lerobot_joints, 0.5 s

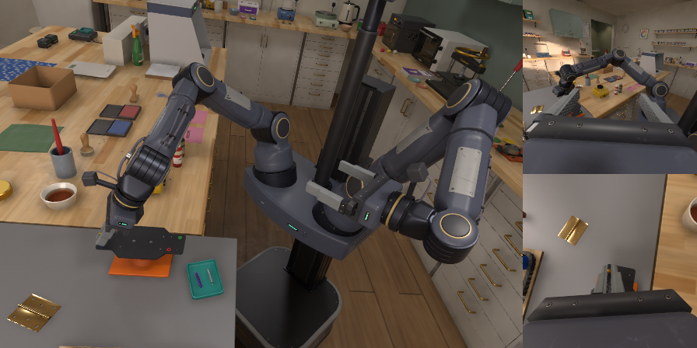R joints -2 56 31 64 -75 66 73, 684 -119 89, 45 -22 -86, -44 -90 0, 5. L joints 61 4 34 101 58 104 64, 357 216 341, 7 -100 -7, -100 -6 -3, 110. Torso joints 497. Camera 848 453 702, -62 -52 -59, -71 69 14
{"right_j1.pos": -1.9, "right_j2.pos": 56.4, "right_j3.pos": 30.9, "right_j4.pos": 64.2, "right_j5.pos": -74.6, "right_j6.pos": 66.3, "right_j7.pos": 73.4, "right_grip.pos": 4, "left_j1.pos": 60.9, "left_j2.pos": 4.3, "left_j3.pos": 33.9, "left_j4.pos": 101.2, "left_j5.pos": 57.8, "left_j6.pos": 103.5, "left_j7.pos": 63.6, "left_grip.pos": 100, "t1.pos": 496.8}

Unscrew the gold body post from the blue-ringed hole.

{"right_j1.pos": 17.4, "right_j2.pos": 56.3, "right_j3.pos": 49.9, "right_j4.pos": 68.2, "right_j5.pos": -63.4, "right_j6.pos": 54.4, "right_j7.pos": 8.9, "right_grip.pos": 0, "left_j1.pos": 61.0, "left_j2.pos": 4.2, "left_j3.pos": 33.8, "left_j4.pos": 101.2, "left_j5.pos": 57.9, "left_j6.pos": 103.6, "left_j7.pos": 63.7, "left_grip.pos": 100, "t1.pos": 496.5}
